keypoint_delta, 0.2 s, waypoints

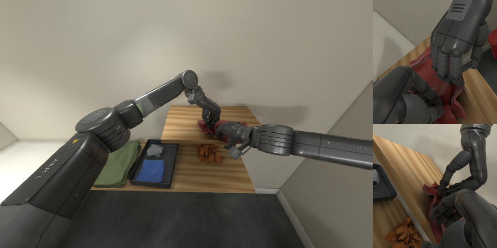R 152 363 382, -5 93 36, -45 -34 83, 36, tips 15 21 124, 21 72 125, 4 72 125, -12 73 121, -27 74 109. L 106 332 454, 2 100 0, -100 2 -3, 0, tips 13 -41 124, 17 -53 126, 4 -50 125, -13 -47 121, -28 -49 110. Base. Head 0 35. Camera 707, 0 58 81, 100 0 0

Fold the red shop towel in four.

R500507501502502497498499504t500500500i500500500m500500500r500500500l500500500 L500500500t505472486i502517493m501508496r500500500l500500500 B500500500
